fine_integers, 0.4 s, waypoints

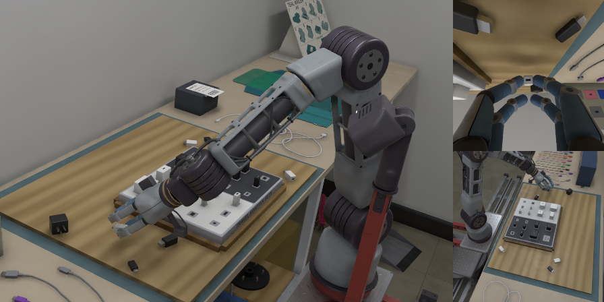R 734 380 77, 72 6 -70, -8 100 1, 13, tips 18 -14 146, 18 14 147, -18 10 145, -18 -10 145. Base. Camera 108 1214 789, 39 -81 -45, -87 -48 11
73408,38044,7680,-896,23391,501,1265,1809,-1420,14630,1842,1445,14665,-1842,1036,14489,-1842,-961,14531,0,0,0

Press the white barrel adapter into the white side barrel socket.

71206,34604,9386,6498,25711,-1503,0,1809,-1100,14506,1842,1017,14512,-1842,1093,14493,-1842,-1043,14528,4,-13,0
